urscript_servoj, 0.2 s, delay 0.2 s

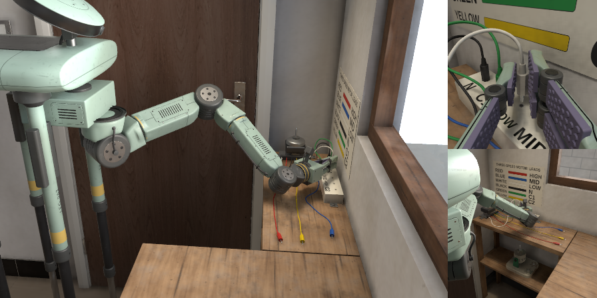R joints -47 105 123 93 -17 -86 57, 912 270 84, 63 77 -5, 77 -63 1, 12. Torso joints 589. Base. Camera 777 -1150 769, -15 89 -42, 99 17 1
servoj([-0.8188, 1.8383, 2.1503, 1.6209, -0.3030, -1.4991, 0.9907])
rq_move(230)
set_torso([0.589])
set_base([0.000, 0.000, 0.0000])

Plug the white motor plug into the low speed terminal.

servoj([-0.8123, 1.8303, 2.1602, 1.6144, -0.2928, -1.5065, 0.9873])
rq_move(255)
set_base([0.000, 0.000, 0.0002])
